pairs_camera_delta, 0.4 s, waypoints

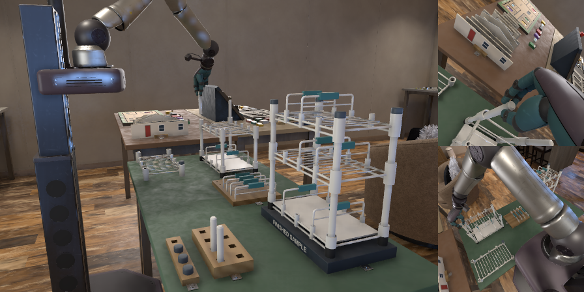R -96 -264 1675, 1 97 23, -42 -20 89, 7, tips 15 34 124, 24 55 126, 6 57 126, -10 43 56, -22 42 50. Base. Camera 481, -1 -97 -23

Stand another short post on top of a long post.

position x=-1 y=+8 z=+15 rotation rx=+0.4 ry=-0.9 rz=-0.6 grip=-7 thumb thumb_x=+1 thumb_y=+11 thumb_z=-4 index index_x=-2 index_y=-5 index_z=-2 middle middle_x=+0 middle_y=-7 middle_z=-3 ring ring_x=+0 ring_y=+0 ring_z=+0 little little_x=+0 little_y=+0 little_z=+0 | base forward=+0 left=+0 turn_left=+0.0
